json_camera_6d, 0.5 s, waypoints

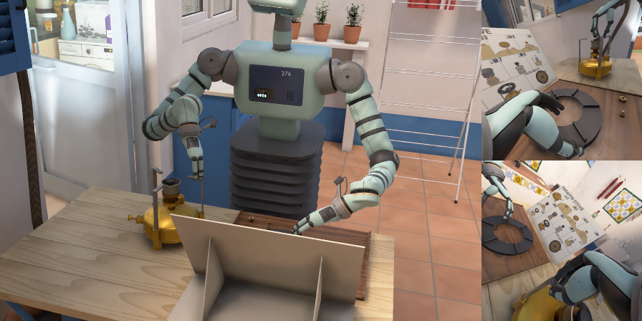R -124 44 1438, 3 92 40, 16 39 -91, 8, tips 13 28 104, 18 48 105, 4 48 106. L 184 195 1425, -40 52 75, 79 -22 58, 62, tips 12 -2 105, 18 -76 106, 3 -77 106. Base. Camera 805, 3 -92 -39
{"right": {"position": [-0.124, 0.044, 1.438], "rotation": [0.987, -0.092, 0.135, 0.161, 0.390, -0.907], "gripper": 0.008, "thumb": [0.013, 0.028, 0.104], "index": [0.018, 0.048, 0.105], "middle": [0.004, 0.048, 0.106]}, "left": {"position": [0.184, 0.195, 1.425], "rotation": [-0.469, -0.822, 0.322, 0.786, -0.221, 0.578], "gripper": 0.062, "thumb": [0.012, -0.002, 0.105], "index": [0.018, -0.076, 0.106], "middle": [0.003, -0.077, 0.106]}, "base": [0.000, 0.000, 0.000]}

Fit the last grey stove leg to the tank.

{"right": {"position": [-0.124, 0.045, 1.439], "rotation": [0.987, -0.092, 0.135, 0.161, 0.389, -0.907], "gripper": 0.011, "thumb": [0.013, 0.026, 0.104], "index": [0.018, 0.050, 0.105], "middle": [0.004, 0.050, 0.106]}, "left": {"position": [0.184, 0.195, 1.425], "rotation": [-0.469, -0.822, 0.323, 0.786, -0.221, 0.578], "gripper": 0.062, "thumb": [0.012, -0.002, 0.105], "index": [0.018, -0.076, 0.106], "middle": [0.003, -0.076, 0.106]}, "base": [0.000, 0.000, 0.000]}
